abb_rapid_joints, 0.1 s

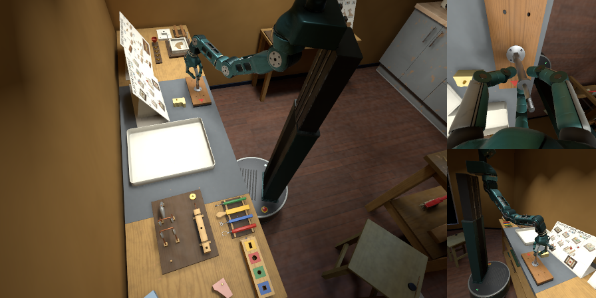R joints 40 46 55 17 -79 142, 509 -349 930, -20 1 -98, -98 5 20, 22, tips 0 -19 152, 17 10 153, -16 9 152. Torso joints 729. Base. Camera 242 840 1863, 2 -58 -82, -99 -13 6
MoveAbsJ [40.4,46.4,55.1,17.0,-78.9,142.3], vmax, fine, tool0;
g_MoveTo 21.8;
Set_thumb [0.0,-19.3,152.1];
Set_index [17.0,9.8,152.5];
Set_middle [-16.2,9.3,152.2];
Set_torso [729.0];
Set_base [0.0,0.0,0.0];

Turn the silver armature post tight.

MoveAbsJ [41.0,48.5,50.9,25.0,-86.5,117.5], vmax, fine, tool0;
g_MoveTo 23.1;
Set_thumb [0.0,-19.9,152.1];
Set_index [17.6,10.0,152.5];
Set_middle [-16.9,9.6,152.2];
Set_base [0.2,0.0,0.0];
